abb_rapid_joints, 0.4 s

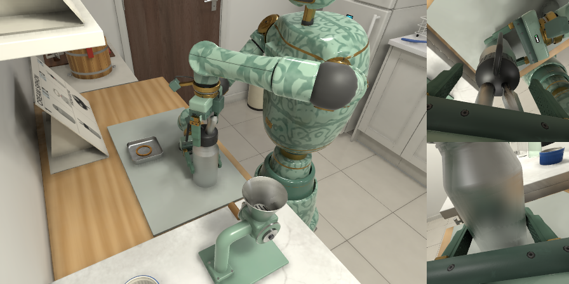R joints 55 -1 -62 69 -84 46 -82, 473 224 73, -5 98 -18, 100 5 0, 78. L joints -48 136 64 105 -99 101 165, 472 221 212, 0 1 -100, -63 -78 -1, 110. Torso joints 301. Base. Camera 632 846 694, -22 -74 -63, -97 26 3
T_ROB_R: MoveAbsJ [54.8,-0.9,-62.3,68.7,-84.3,45.7,-82.3], vmax, fine, tool0;
T_ROB_R: g_MoveTo 78.2;
T_ROB_L: MoveAbsJ [-47.8,136.3,64.5,105.3,-98.7,100.6,165.0], vmax, fine, tool0;
T_ROB_L: g_MoveTo 109.9;
Set_torso [301.2];
Set_base [0.0,0.0,0.0];

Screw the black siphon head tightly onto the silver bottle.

T_ROB_R: MoveAbsJ [54.6,-1.0,-62.1,68.7,-84.1,45.8,-82.5], vmax, fine, tool0;
T_ROB_R: g_MoveTo 67.9;
T_ROB_L: MoveAbsJ [-47.7,136.2,64.4,105.3,-98.7,100.6,165.0], vmax, fine, tool0;
T_ROB_L: g_MoveTo 29.4;
